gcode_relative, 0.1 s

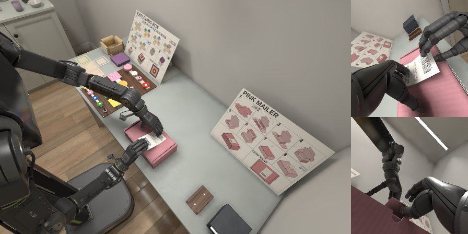R 391 -123 105, 97 16 -17, 18 -6 98, 20, tips 13 20 105, 17 53 105, 3 53 105, -10 53 102, -23 55 91. L 453 -74 84, -1 3 -100, -46 88 3, 81, tips 12 8 104, 18 -87 105, 3 -87 105, -11 -88 102, -23 -86 87. Base. Camera 270 -490 858, 36 44 -82, 83 -56 5

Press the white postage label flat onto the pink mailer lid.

T1 G91 G1 X-6.1 Y-1.4 Z0.6 A0.0 B0.0 C0.0 S16.8
T1 M100 (thumb) 0.0 1.5 -0.6
T2 G91 G1 X0.3 Y-0.2 Z-0.4 A0.0 B0.0 C0.0 S80.0
